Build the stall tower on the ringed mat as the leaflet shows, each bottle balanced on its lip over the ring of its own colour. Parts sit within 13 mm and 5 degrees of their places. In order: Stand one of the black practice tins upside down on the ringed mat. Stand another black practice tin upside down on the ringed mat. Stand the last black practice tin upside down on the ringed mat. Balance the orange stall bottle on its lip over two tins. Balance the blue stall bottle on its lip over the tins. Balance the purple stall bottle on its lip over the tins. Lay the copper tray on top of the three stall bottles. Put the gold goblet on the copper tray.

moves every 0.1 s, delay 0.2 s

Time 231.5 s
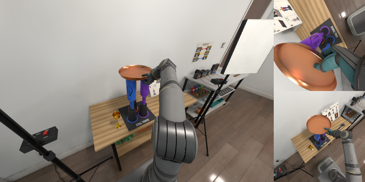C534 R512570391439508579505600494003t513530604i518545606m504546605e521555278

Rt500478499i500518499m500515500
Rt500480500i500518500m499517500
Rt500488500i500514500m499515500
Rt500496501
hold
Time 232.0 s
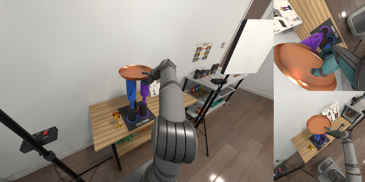C534 R512570391439507579505600495041t513510604i518565605m504563605e521555278

hold
hold
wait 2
R506495492500499500500t500494500i500506500m500506500
R511490482501498499500t500488500i500512500m500512500
R514487468503494497500t500485498i500512500m500516500
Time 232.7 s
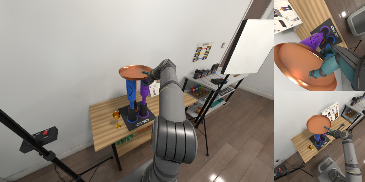C534 R513570390439507579505600495057t513505605i518574605m503574605e521555278

R511488459507490495500i500509499
R498496456512483493500i500505499
R484505458517477491500
R469516465520473489500
R460524473522472489500e480507477
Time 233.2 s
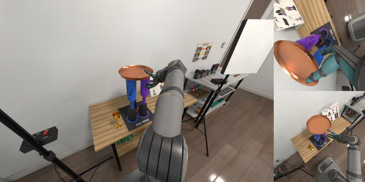C534 R515566376430504571511599505080t513490603i518588605m503590605e514555271

R451531479523473488500
R445536484524476488500
R440539489523485489500
R438542495521495490500
R442541503515509492500e479516469
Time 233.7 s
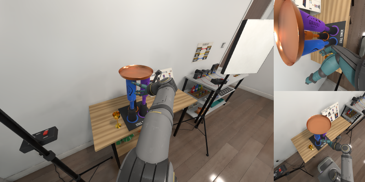C534 R496577365409499541518589542080t513490603i518589604m503590605e505558260

R448539510510521494500e476519472
R456538513507529496500e473521475
R462539512508532495500e475521480
R469543506510532492500e477520484
R474547500512529488500e481516490
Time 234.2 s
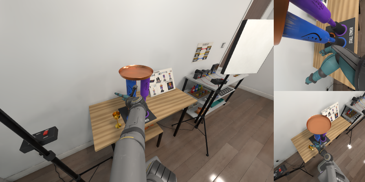C534 R474594367418499558537577553080t513490603i518589604m503590605e497564248

R482542495512522486500e484513494
R488534492510515486500e487510498
R493530490508510486500e489508499
R496531488507509484500e489507500
R497535485507509481500e487509501
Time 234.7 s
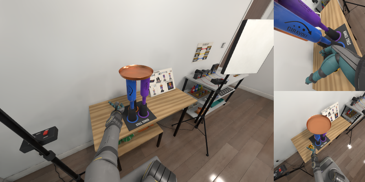C534 R465610367442500582566560546080t513490603i518589604m503590605e490571244

R497538483506509479500e484511502
R498540483506509477500e481515503
R499542484505509476500e477518505
R501541487503509478500e476520507
R502538491502509481500
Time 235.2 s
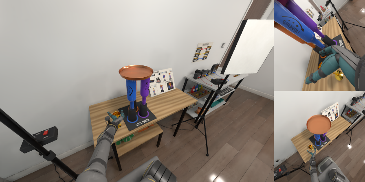C534 R464626360455507589585533541080t513490603i518589604m503590605e483576243

R504532497501507486500
R505525502500504491500
R504515504
R503507503499501498500
hold
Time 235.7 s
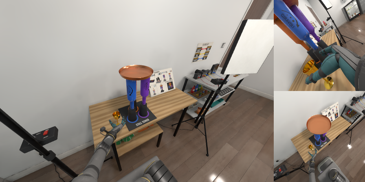C534 R466640358466513593594511533080t513490603i518589604m503590605e474584246

hold
hold
hold
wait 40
R497506512
R493511522
